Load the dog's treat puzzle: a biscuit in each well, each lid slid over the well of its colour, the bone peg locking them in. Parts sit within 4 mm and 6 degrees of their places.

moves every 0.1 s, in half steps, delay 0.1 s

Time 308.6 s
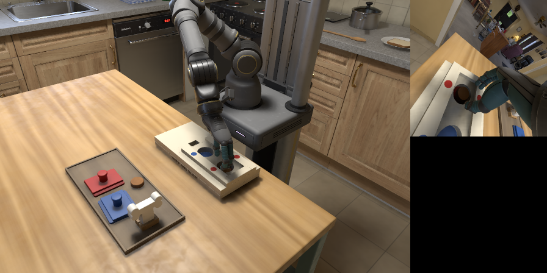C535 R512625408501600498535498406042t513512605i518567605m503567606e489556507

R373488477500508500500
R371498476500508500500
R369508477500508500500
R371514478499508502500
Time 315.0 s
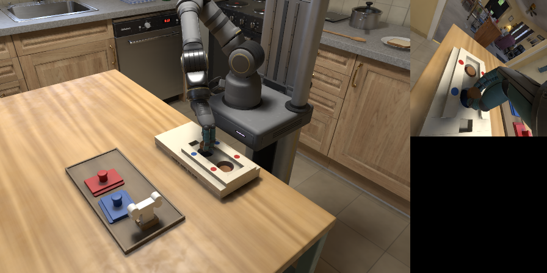C535 R505627426501600498521498402026t513519604i518558605m503558605e494552525

R500518500t500503500i500499500m500499500
R500512500t500499500i500501500m500501500
R500506500t500499500i500501500m500501500
Rt500498500i500502500m500502500
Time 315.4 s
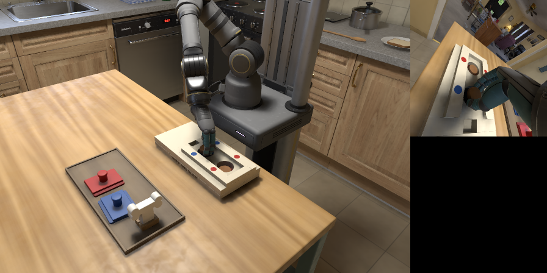C535 R505630426501600498521498402029t512518605i518559605m503559606e494552524

Rt500498500i500503500m500502500
Rt500497500i500504500m500504500
Rt500498500
hold
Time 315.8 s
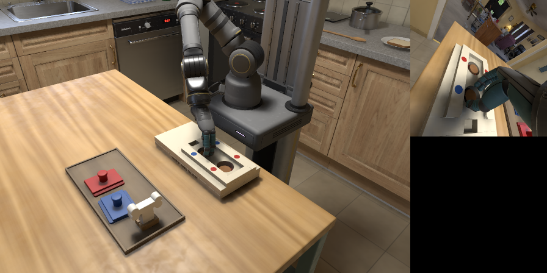C535 R505630426501600498521498402034t512515605i518562605m503563606e494552524

R492488498500504500500
R483468493502512501500t500501500m500500499
R461452483502522501500
R431444472502532501500
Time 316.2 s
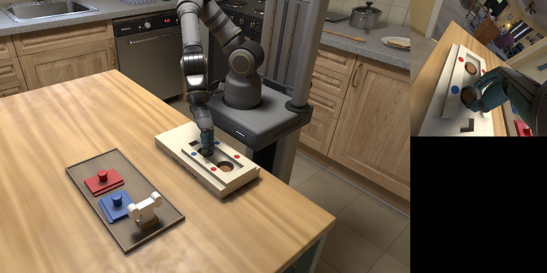C535 R504627425500600498518498402036t512515605i518563605m503564605e494552524

R401450460500540500500
R383460452500544500500
R372474447500546500500
R368482446500546500500
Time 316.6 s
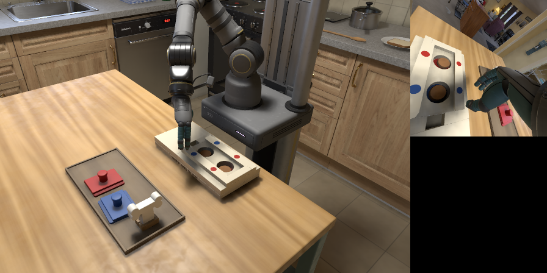C535 R488620419500600499496499400035t512516605i518563605m503564605e497548520

R366492445499546502500
R366498447501546503500
R366506447501548503500
R368510446501548503500
